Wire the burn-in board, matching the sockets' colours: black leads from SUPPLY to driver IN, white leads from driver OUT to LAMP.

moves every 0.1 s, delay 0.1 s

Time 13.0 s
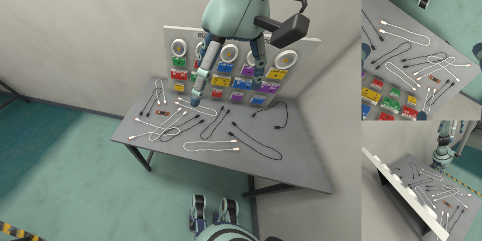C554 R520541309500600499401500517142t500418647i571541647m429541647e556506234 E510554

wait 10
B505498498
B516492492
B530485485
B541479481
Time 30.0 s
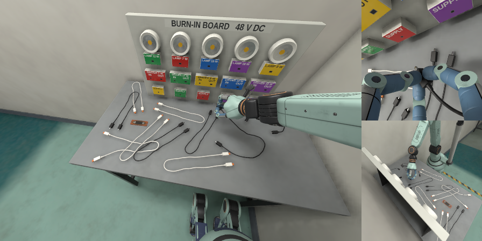C554 R544603347476571566539569439007t500491641i513503643m488502643e555506235 E510554

R461507497505526506500i483496491
R465517496506526506500
R472521503508523506500
R482521512509518505500
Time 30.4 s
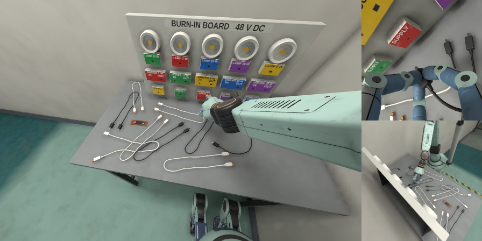C554 R530607348498567574510574434006t500491641i513503643m488502643e554507240 E510554

R493518517508513504500
R499512516505508502500
R501507510
R501503505
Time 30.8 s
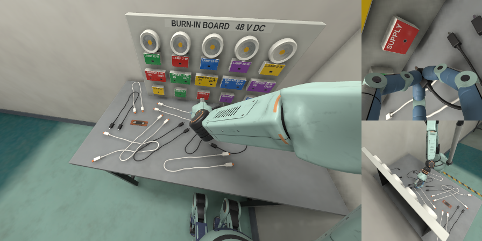C554 R525614353511558580493581442006t500491641i513503643m488502643e548512253 E510554

Ri483497491
hold
hold
hold
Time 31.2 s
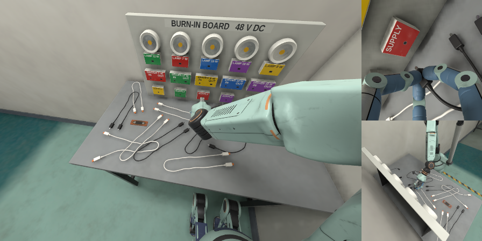C554 R525615355511558581493581442006t500491641i513503643m488502643e547512254 E510554

Rm516497492
hold
hold
Rm516497491
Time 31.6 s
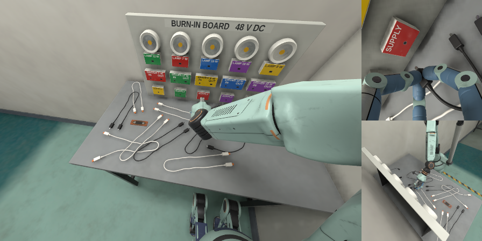C554 R525615355511558581493581442006t500491641i513503643m488502643e547512254 E510554

hold
hold
hold
hold
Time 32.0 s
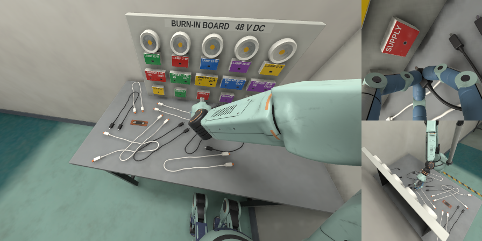C554 R525615355511558581493581442006t500491641i513503643m488502643e547512254 E510554

hold
hold
hold
hold
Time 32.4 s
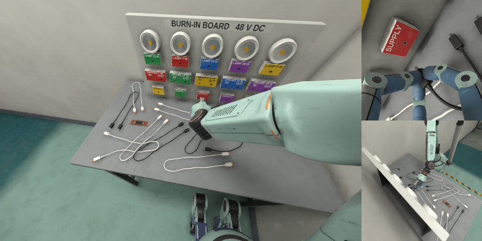C554 R525615355511558581493581442006t500491641i513503643m488502643e547512254 E510554

hold
hold
hold
Ri482497490
